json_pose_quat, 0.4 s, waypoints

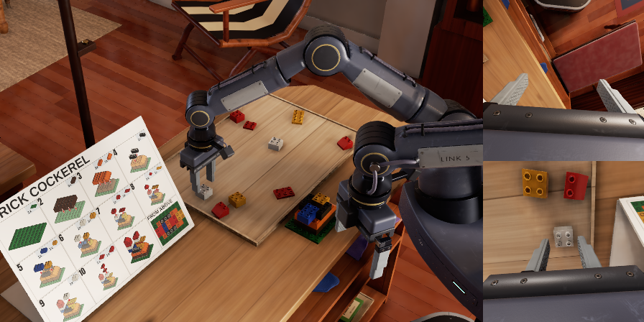R 563 -462 52, 0 0 -100, 88 48 0, 44. L 444 41 269, 0 0 -100, 0 100 0, 110. Base. Camera 929 653 1084, -30 -71 -64, -92 38 1
{"right": {"position": [0.563, -0.462, 0.052], "rotation": [0.002, 0.512, 0.859, 0.000], "gripper": 0.044}, "left": {"position": [0.444, 0.041, 0.269], "rotation": [0.001, 0.000, -1.000, -0.001], "gripper": 0.110}, "base": [0.000, 0.000, 0.000]}

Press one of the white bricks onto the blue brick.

{"right": {"position": [0.564, -0.461, 0.027], "rotation": [0.001, 0.515, 0.857, 0.000]}, "left": {"position": [0.444, 0.040, 0.268], "rotation": [0.000, 0.000, -1.000, 0.000]}}
